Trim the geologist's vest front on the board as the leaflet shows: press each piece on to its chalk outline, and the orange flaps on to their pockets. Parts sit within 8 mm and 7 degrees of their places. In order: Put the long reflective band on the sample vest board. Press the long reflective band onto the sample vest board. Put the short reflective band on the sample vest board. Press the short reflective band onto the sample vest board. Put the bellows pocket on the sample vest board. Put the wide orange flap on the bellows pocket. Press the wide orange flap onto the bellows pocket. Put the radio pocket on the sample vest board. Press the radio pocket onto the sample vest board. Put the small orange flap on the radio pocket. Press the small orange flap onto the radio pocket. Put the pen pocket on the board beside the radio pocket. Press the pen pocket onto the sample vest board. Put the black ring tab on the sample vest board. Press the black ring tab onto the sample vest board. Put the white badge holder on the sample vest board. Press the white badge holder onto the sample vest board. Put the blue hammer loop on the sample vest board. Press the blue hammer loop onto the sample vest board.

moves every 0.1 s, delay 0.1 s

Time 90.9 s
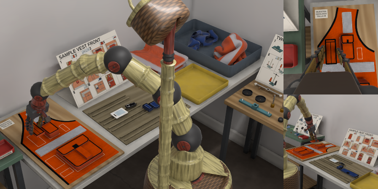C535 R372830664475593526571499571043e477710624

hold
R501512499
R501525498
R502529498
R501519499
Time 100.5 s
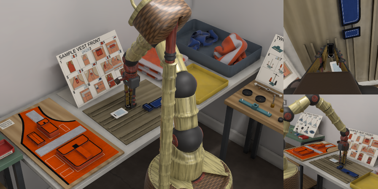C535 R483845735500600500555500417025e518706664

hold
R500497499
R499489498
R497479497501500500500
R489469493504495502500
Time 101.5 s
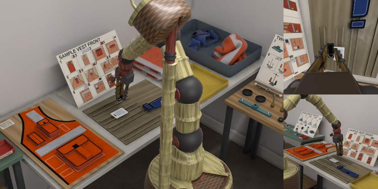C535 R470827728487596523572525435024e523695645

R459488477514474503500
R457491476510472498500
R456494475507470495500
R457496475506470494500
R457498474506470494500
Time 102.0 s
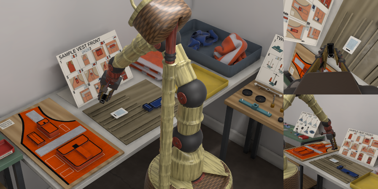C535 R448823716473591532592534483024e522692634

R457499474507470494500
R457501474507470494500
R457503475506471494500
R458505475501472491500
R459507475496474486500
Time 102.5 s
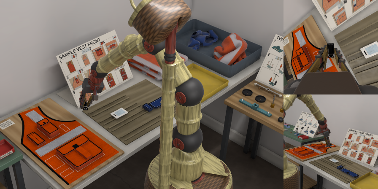C535 R426824703468591527591521536024e514694633

R462509476491477481500
R465510478489479479500
R470511481489483481500
R475510483491487485500
R481509486494491491500
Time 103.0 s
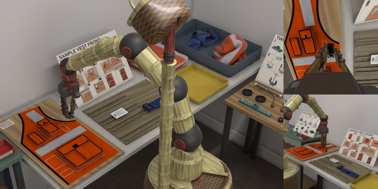C535 R406830691496600503574501567024e488707642

R487506491497494496500
R495503495499497499500
hold
hold
hold
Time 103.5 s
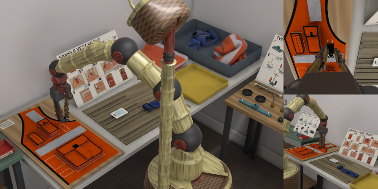C535 R402831688500600500570500571024e483711642

hold
hold
R501498501
hold
R502499501
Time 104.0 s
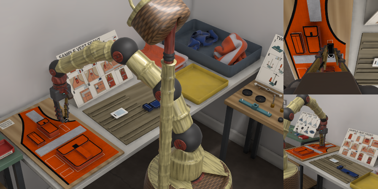C535 R402832688500600500571500571024e483711642

R502499500
hold
hold
R500512500
R500525500500499500500
R500529500
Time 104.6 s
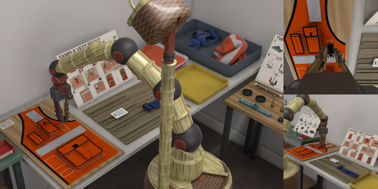C535 R402833688500600500571500571024e482712643

R500520500500500500500
R502511500
R502506500
R502502500
R501501500500500500510
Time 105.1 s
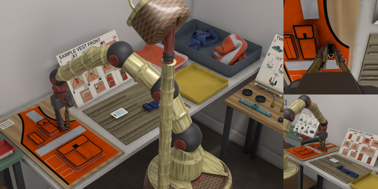C535 R402844688501600500570499571024e478716645

R501500500500500500507
hold
hold
hold
hold
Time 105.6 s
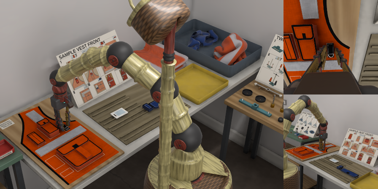C535 R402845688501600500570499571034e478717645

R502497500
R502494500
R501491499
R501492499
R501495500
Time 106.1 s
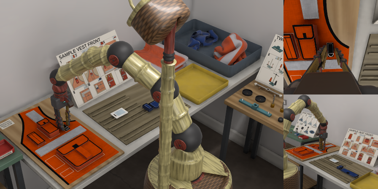C535 R402843688501600500570499571031e479716645

hold
R501498500500500500477
hold
hold
hold
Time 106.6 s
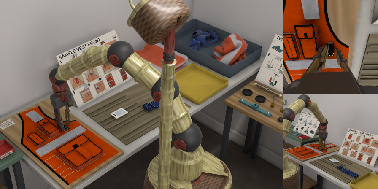C535 R402843688501600500570499571031e479716645

hold
hold
hold
hold
hold
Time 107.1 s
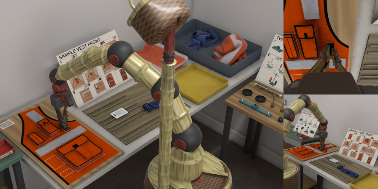C535 R402843688501600500570499571006e479716645

R502500500
R502502500
hold
R501500500
hold
R501499500
R501499500
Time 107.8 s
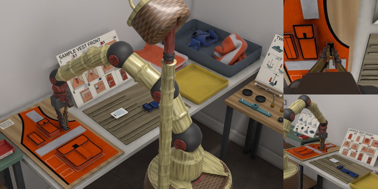C535 R402844688501600500570499571006e478716645

hold
hold
R501499500
hold
R502499500
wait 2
R501494500
R502487500
R505476501500500501500
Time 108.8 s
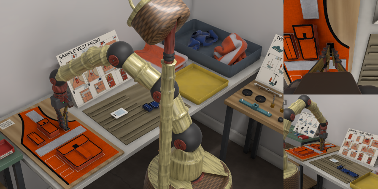C535 R402844688501600500570499571006e478716645

R510468503501500502540
R520464509506500510540
R529467514511500518540
R537473516515501522540
R540480518517501521540
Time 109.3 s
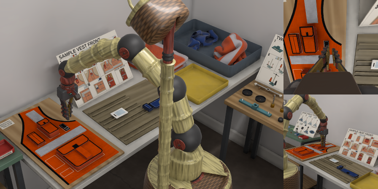C535 R409830692487599508570503571011e493704639

R545488521513501514540
R551494524508502505540
R555498526505502499540
R556502525503502497540
R557506524501502494540
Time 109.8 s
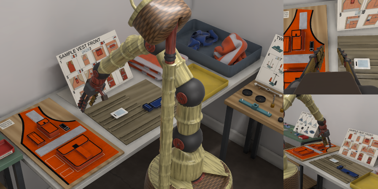C535 R433824703468591527571504571054e516694632

R556509523498502491500
R550511520490502486500
R543512517483502481500
R535512514481501481500
R529512511484501485500
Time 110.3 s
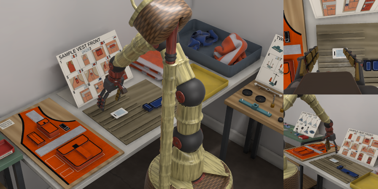C535 R459829714485597517573499569094e520694640

R523510508489501490500
R517508505
R509504502498500498500
hold
hold
